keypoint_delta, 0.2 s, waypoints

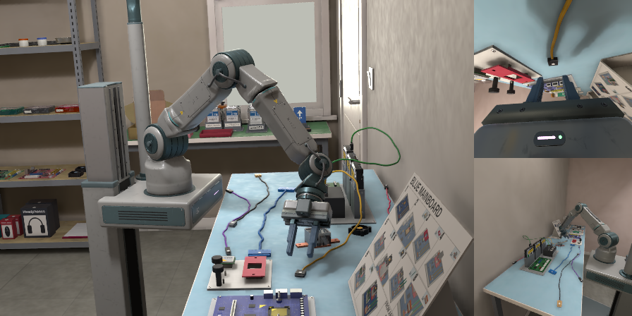R 120 514 1299, -26 70 -67, 93 0 -37, 38. Base. Camera 571, -1 22 98, 100 5 0

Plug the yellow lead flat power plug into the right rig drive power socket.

R499513496501495495502495496 B500500501
